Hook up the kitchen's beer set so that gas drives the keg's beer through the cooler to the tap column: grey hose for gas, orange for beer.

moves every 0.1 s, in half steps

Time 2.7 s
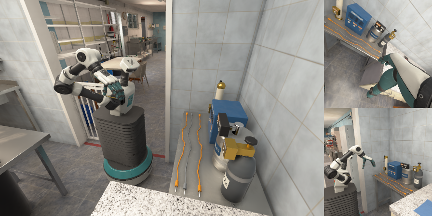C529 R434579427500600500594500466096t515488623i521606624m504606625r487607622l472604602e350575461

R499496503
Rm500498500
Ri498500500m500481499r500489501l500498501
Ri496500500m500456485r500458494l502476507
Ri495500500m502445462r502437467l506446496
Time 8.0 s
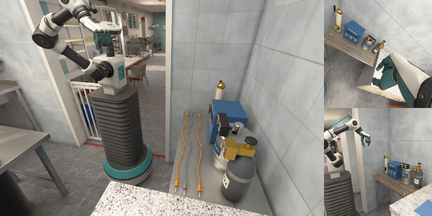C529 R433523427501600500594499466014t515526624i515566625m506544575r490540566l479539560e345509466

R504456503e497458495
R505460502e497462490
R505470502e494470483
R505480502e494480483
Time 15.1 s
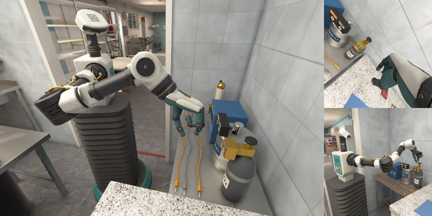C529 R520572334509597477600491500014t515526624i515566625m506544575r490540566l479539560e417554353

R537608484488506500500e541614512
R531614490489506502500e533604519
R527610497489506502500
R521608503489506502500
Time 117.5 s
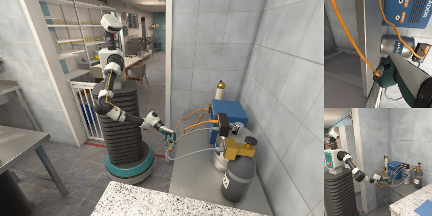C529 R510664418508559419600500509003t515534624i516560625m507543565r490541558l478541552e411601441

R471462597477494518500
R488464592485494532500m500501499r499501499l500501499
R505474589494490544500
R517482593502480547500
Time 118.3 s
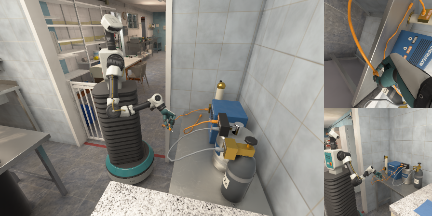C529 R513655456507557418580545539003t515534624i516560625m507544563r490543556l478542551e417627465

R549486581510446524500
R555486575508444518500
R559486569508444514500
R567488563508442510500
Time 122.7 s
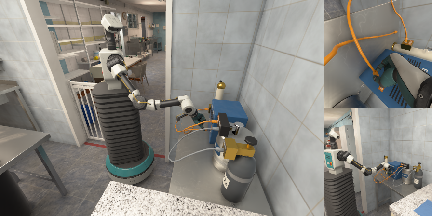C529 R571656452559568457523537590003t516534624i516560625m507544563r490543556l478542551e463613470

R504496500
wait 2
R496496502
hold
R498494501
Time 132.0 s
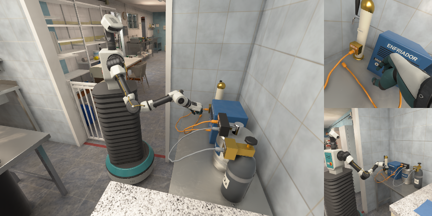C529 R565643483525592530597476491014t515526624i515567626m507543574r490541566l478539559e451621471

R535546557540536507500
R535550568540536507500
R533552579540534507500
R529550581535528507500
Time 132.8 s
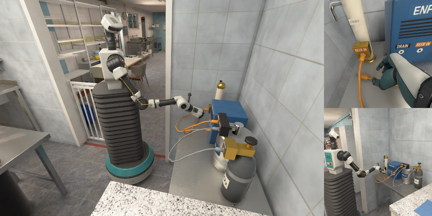C529 R579664511535574557586500448014t515526624i515567626m507543574r490541566l478539559e460628501

R505518522500500500500
R501510513
hold
hold
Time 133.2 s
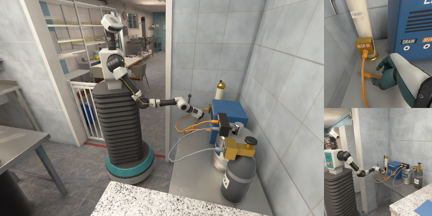C529 R580667514534574558586500448014t515526624i515567626m507543574r490541566l478539559e461628504

hold
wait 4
R502512510
R507530521498502501500
R511534532500504500500
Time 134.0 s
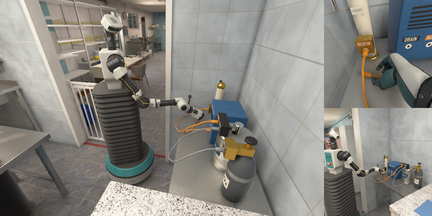C529 R581670516534575557585500448014t515526624i515567626m507543574r490541566l478539559e462627506

R515524535
R515512531
R513504525
R507500517
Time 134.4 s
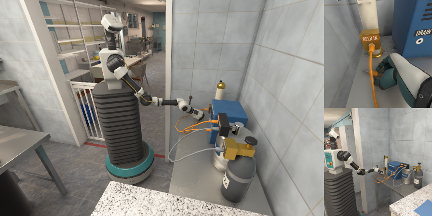C529 R584675522535574557585500447014t515526624i515567626m507543574r490541566l478539559e467624512

R503496512
R500496506
R499496503
hold
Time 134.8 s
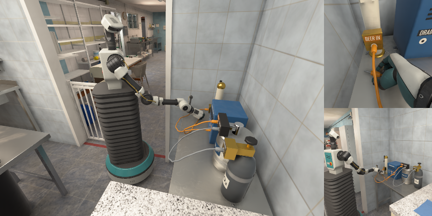C529 R585675523535574557585500447014t515526624i515567626m507543574r490541566l478539559e468623513

hold
Rt500504501i500494500
hold
Rt500504500i501494500
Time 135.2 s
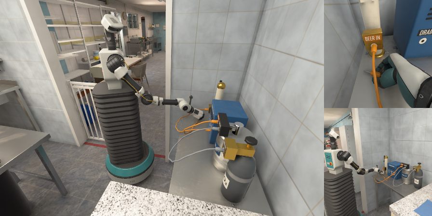C529 R585675523535574557585500447009t515529625i515562626m507543574r490541566l478539559e468623513

Rt500506500i501493500
Rt500506500i501494500
Rt500507498i501492497
Rt502522492i504478491m500500498r500500498l501500498
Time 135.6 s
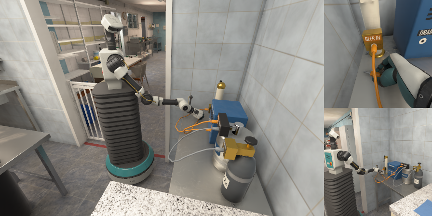C529 R585675523535574557585500447005t515531625i516559626m507543574r490541566l478539559e468623513

Rt503533486i506467484m500500497r500500497
R497490499t504537484i505465482m500500497l501500497
R493480494m500500497r500500497
R487476479498502501500m500500497r500500497l500500498
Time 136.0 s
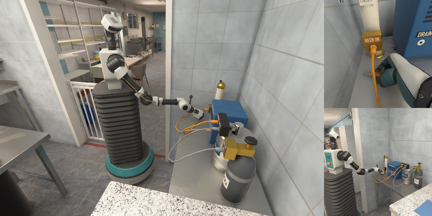C529 R584673522535574557585500447003t512532625i516557626m507543570r490540562l479540556e467624512

R478478464t507536483m500500497l500500498
R468480444500502500500i507466482m500500497r500500497l500500498
R457482429502502499500t506534485i506468484m500500497l500501498
R446476423503508503500t505526491i504475490m500500497r500501497l500501498
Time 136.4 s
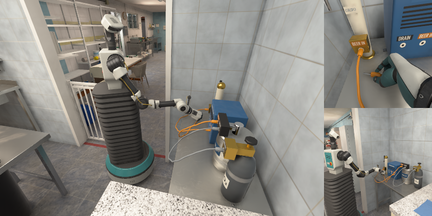C529 R577670509536574556583501445003t512532625i516558626m507544566r490540559l479540553e460628503

R435466423504516509500t504519494i503481493m500500497r500501497l500501498
R432456431506530510500t505521493i503479492l500501498
R443450446508544510500t505526491i504476490m500501498r500501499
R457450453510554509500t505529489i505472488l500501499
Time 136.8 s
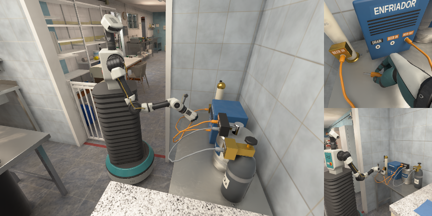C529 R565661495544574550567509426004t512532625i516558626m507544563r490542557l478541551e447632492

R473454455509558507500t506532487i506469485r499502499
R485466452510558504500t507535485i507467483
R495476450512558502500t508538483i507464480
R504484446511560500500
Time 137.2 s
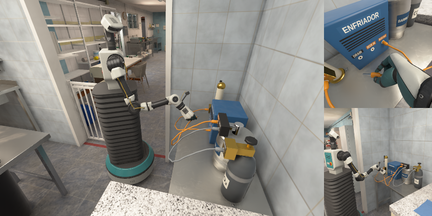C529 R563655484560572534531518407004t510532625i516557626m507545563r490543556l478542551e446633492

R513496447510558502500
R519502453508554503500t510538483
R520504459508548503500
R517504467505542502500
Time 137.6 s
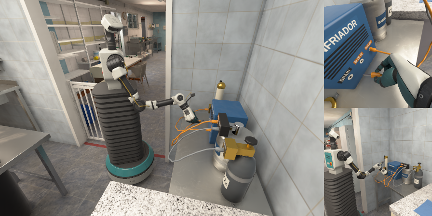C529 R567656473568572514495524403004t510532625i516557626m507545563r490543556l478542551e455630496

R511502474505534502500
R506500482503526501500
R502496488500516500500
R500496496500510500500
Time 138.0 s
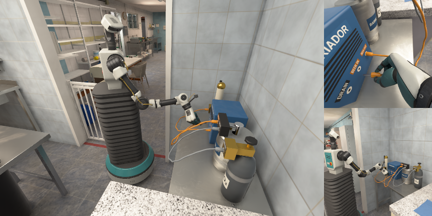C529 R569657469569572504479525406004t510532625i516557626m507545563r490543556l478542551e461627498

hold
hold
hold
hold
R500494500502506504500t511538483i507465481
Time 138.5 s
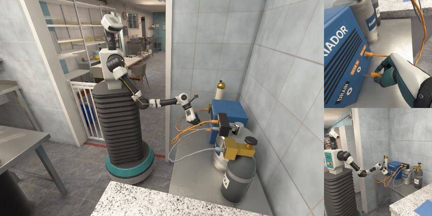C529 R569657469569572503477526406004t510532625i516557626m507545563r490543556l478542551e462626498

R504492500500512506500
R509490501501518508500
R508492499502520510500
R508490499502520510500
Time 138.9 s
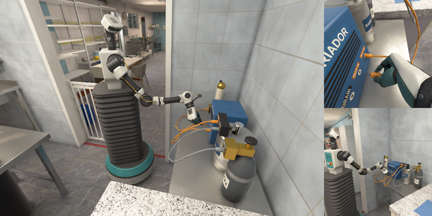C529 R571656468564577496464525410004t511532625i516557626m507545563r490543556l478542551e469622502

R506492500501518508500
R504492500500514506500
R502492499502510504500t512538483
R500494500501506502500
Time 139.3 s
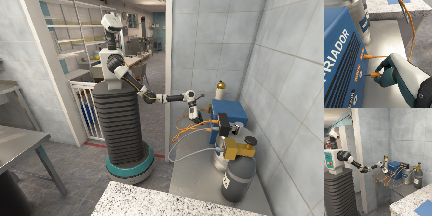C529 R572655468561579491455525414004t511532625i516557626m507545563r490543556l478542551e475617505

hold
R496496502
hold
hold
R498496501500498500500
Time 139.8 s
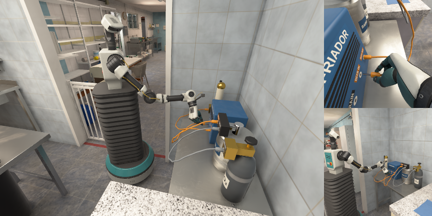C529 R572655468560579490454524414004t512532625i516557626m507545563r490543556l478542551e475617505

R498496501500496500500
R498496501500494500500
R498496501500494500500
R500496500
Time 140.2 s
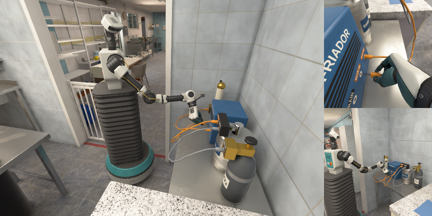C529 R572656468561579493458524413004t512532625i516557626m507545563r490543556l478542551e474617504

R504496500
R508496499
R508496499
R508494499
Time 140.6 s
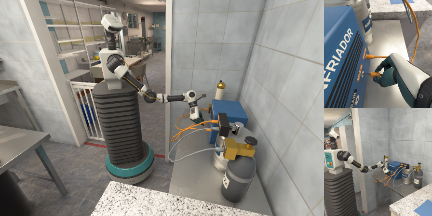C529 R574656467561579493458524413004t512532625i516557626m507545563r490543556l478542551e476616504

R508494499
hold
R500496500
hold
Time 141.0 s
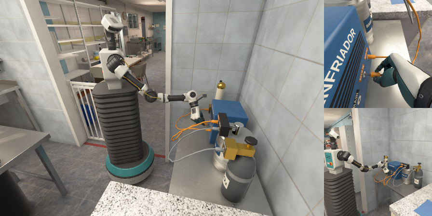C529 R575656467561579493458524413004t512532625i516557626m507545563r490543556l478542551e477614505

hold
R503494503
R508492503
R512492502
R512492502
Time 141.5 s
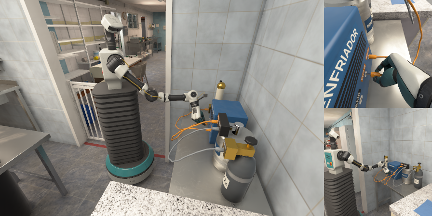C529 R577655467560580493458524413004t512533625i516557626m507545563r490543556l478542551e479612505

R513492501
R515494500
R513494501
R512492502
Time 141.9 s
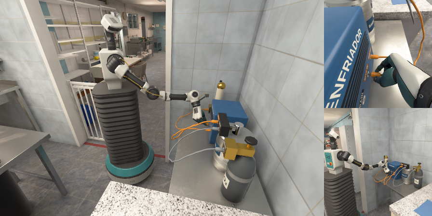C529 R579655467560580493457524413003t511533625i516558627m507545563r490543556l478542551e482609506

hold
R512492502t513537482
hold
hold
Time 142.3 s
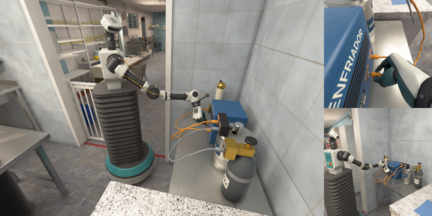C529 R579655467560580493457524413003t511534625i516558627m507545563r490543556l478542551e483608506

hold
R503496501t507519494i503480493
R498498501t500499500i500499500
R496500500t500498500i500502500
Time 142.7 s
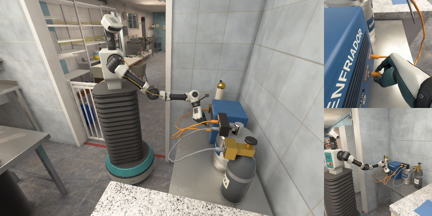C529 R579655467560579493458524413006t511532625i515560627m507545563r490543556l478542551e482609506

R493500499499498498500t500496500i500503499
R484502502500488496500t502492499i500509498m500500502r500499502l500499501
R476504506500478494500t503493499m500497504r501497503l501497503
R473506507500474494500t503498500i499504500m500499507r500499505l500499504
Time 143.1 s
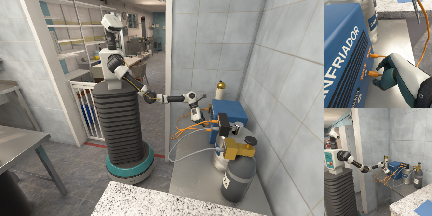C529 R576657467563578499468525409016t513525624i515568625m507543566r490541558l478540553e476616503

R477504507500476494500t502502500m500500506r500499504l500500505
R485500506500484496500i500498500m499500506l501499504
Rt501502500m499500505r500500502l501499504
R499496503m500500502r500500502l501499503
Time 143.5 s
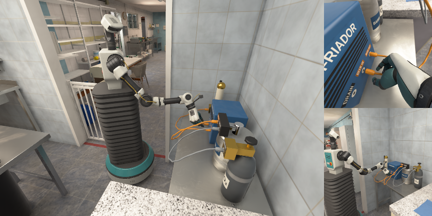C529 R574657468565576505477526406012t514527624i515567626m506543573r490541562l479539558e469621500

Ri500499500m500501502r500500502
Rr500500502
Rr500500502
Rr500500502
R496496502
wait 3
Rt500505500i500494500
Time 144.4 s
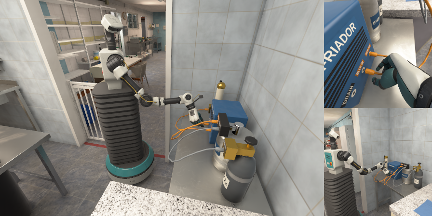C529 R574657468565576505477526406012t515528624i515566626m506543574r490541566l479539559e469621500

hold
Rt500505500i500494500
Rt500504500i501493500
Rt500504500i501494500
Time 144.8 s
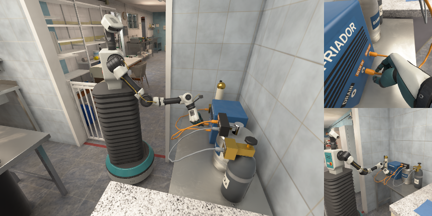C529 R574657468565576505477526406003t515533624i516559626m506544574r490541566l479539559e469621500

Rt500504500i501493500
Rt500504500i501493499
Rt500504500i501492498
R501494502t500506500i500497499
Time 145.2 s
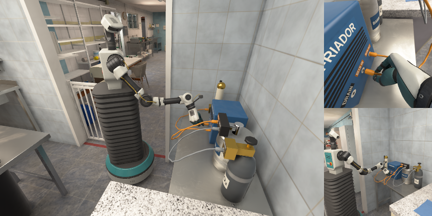C529 R574657468565576505477526406000t515536625i516555627m506544574r490541566l479539559e469621500

R507492501t500507499
R513490501t501509497i502488496
R517488499t503523490i505472488m500500497r500500498l500500498
R522486500t507535481i509459477r500500497l501500497
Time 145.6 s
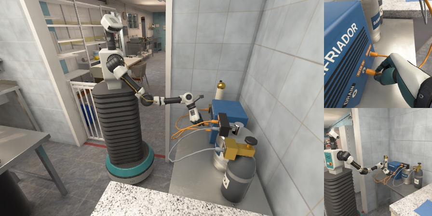C529 R575657468564577505476526406000t513540624i516556627m506544574r490541565l479539559e470620500

R526484500t508539477i510455472m500500497
R530482498m500500497r500500497l501501497
R532482500m500500497r500500497
R532482500m500500497l500500498
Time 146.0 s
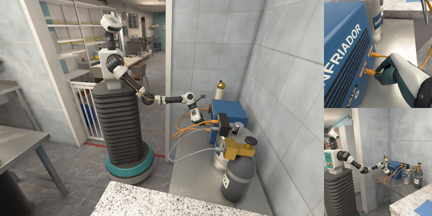C529 R577657467563577505476526406000t513543623i516556627m506544569r490541561l479540555e473618501

R532482500t507535479m500500497r500500497l500500498
R530480500m500500497l500500498
Rm500500497r500501497l500501498
R522486502m500500497l500501498
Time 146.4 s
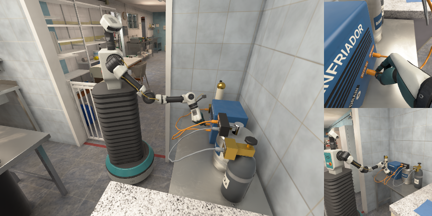C529 R578657467563578505475526407000t512545622i516556627m506544566r490541558l479540553e475616502

R510492502
R501496502m500501498r500501499l500501499
R493498505l500501499
R492498506r499501499
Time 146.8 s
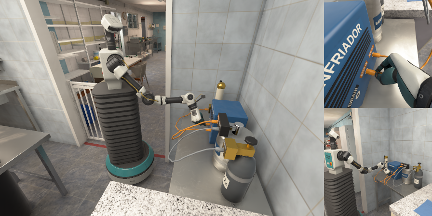C529 R577657467564576505476526406000t513545622i516556627m506545563r490542557l478541551e472619501

Rr499501499
hold
hold
R493496505t506528484i508460477m500500501r500500501l500500501
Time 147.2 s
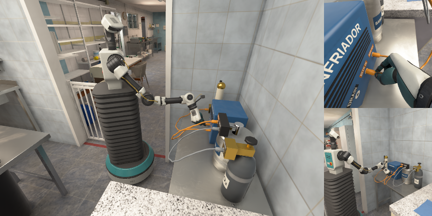C529 R577657468565576505477526406000t513545622i516556627m506545563r490543556l478542551e472619500

R493496503t503502498i502486494m500498503r500499502
R493494503t502470503i499519500m500500506r500498505l501498504
R491492504t502459502i499535499m500499506r500498508l501497507
R488488503t502461500i499540498l501498506
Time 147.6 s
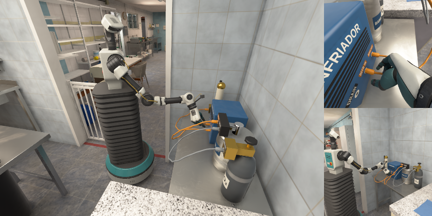C529 R576657468565576505477526406034t515513625i515580627m506544569r490540563l479539557e471620500

R487486499t500481499i500521498m500500502r500500504
R479478496t500495499i500505499m500500505r500500502l500500502
R470468500
R456462518504498498500t500501500i500498500
